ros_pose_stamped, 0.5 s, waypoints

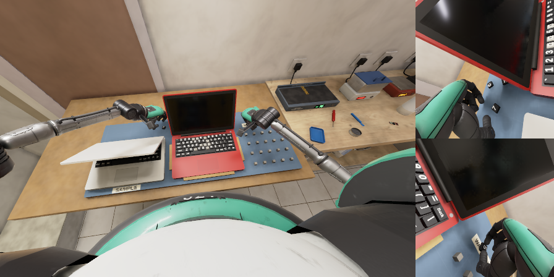R 485 -264 896, 12 -31 -94, 94 33 1, 5, tips 17 32 107, 18 60 108, 6 44 64, -10 41 58, -21 41 53. L 543 181 891, 7 8 -99, -74 67 0, 14, tips 17 -26 106, 17 -68 108, 6 -44 74, -10 -41 65, -21 -39 59. Base. Head -7 58. Camera 72 -7 1465, 53 -6 -85, -11 -99 0
right_pose: {position: {x: 0.4854, y: -0.2640, z: 0.8962}, orientation: {x: 0.569, y: 0.804, z: -0.096, w: 0.141}}
right_gripper: {position: 0.0046}
right_thumb: {thumb_x: 0.0173, thumb_y: 0.0324, thumb_z: 0.1065}
right_index: {index_x: 0.0181, index_y: 0.0600, index_z: 0.1078}
right_middle: {middle_x: 0.0065, middle_y: 0.0440, middle_z: 0.0644}
right_ring: {ring_x: -0.0099, ring_y: 0.0413, ring_z: 0.0580}
right_little: {little_x: -0.0212, little_y: 0.0409, little_z: 0.0526}
left_pose: {position: {x: 0.5433, y: 0.1806, z: 0.8910}, orientation: {x: -0.404, y: 0.913, z: 0.023, w: 0.046}}
left_gripper: {position: 0.0142}
left_thumb: {thumb_x: 0.0170, thumb_y: -0.0264, thumb_z: 0.1064}
left_index: {index_x: 0.0171, index_y: -0.0676, index_z: 0.1079}
left_middle: {middle_x: 0.0061, middle_y: -0.0435, middle_z: 0.0740}
left_ring: {ring_x: -0.0099, ring_y: -0.0408, ring_z: 0.0651}
left_little: {little_x: -0.0214, little_y: -0.0386, little_z: 0.0593}
base: {forward: 0.0000, left: 0.0000, turn_left: 0.000}
head: {pan: -0.114, tilt: 1.004}

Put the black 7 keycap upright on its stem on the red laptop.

right_pose: {position: {x: 0.4276, y: -0.1738, z: 0.9230}, orientation: {x: 0.314, y: 0.935, z: -0.054, w: 0.158}}
right_gripper: {position: 0.0000}
right_thumb: {thumb_x: 0.0177, thumb_y: 0.0349, thumb_z: 0.1049}
right_index: {index_x: 0.0183, index_y: 0.0570, index_z: 0.1063}
right_middle: {middle_x: 0.0065, middle_y: 0.0445, middle_z: 0.0641}
right_ring: {ring_x: -0.0100, ring_y: 0.0414, ring_z: 0.0579}
right_little: {little_x: -0.0208, little_y: 0.0402, little_z: 0.0530}
left_pose: {position: {x: 0.5463, y: 0.1860, z: 0.8935}, orientation: {x: -0.168, y: 0.981, z: 0.018, w: 0.101}}
left_thumb: {thumb_x: 0.0168, thumb_y: -0.0263, thumb_z: 0.1064}
left_index: {index_x: 0.0170, index_y: -0.0673, index_z: 0.1079}
left_middle: {middle_x: 0.0063, middle_y: -0.0436, middle_z: 0.0743}
left_ring: {ring_x: -0.0099, ring_y: -0.0403, ring_z: 0.0653}
left_little: {little_x: -0.0211, little_y: -0.0387, little_z: 0.0588}
base: {forward: -0.0001, left: 0.0000, turn_left: 0.000}
head: {pan: -0.113, tilt: 1.003}
